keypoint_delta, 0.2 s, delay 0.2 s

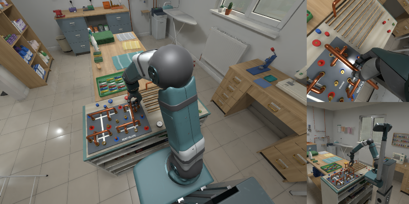R -151 604 468, -58 80 -16, 77 60 20, 10, tips 15 36 124, 24 61 125, 7 61 126. Base. Head -21 51. Camera 792, 0 78 62, 100 0 0

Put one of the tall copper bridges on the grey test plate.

R487534498514506485498495485t501514495i498492497m499492496
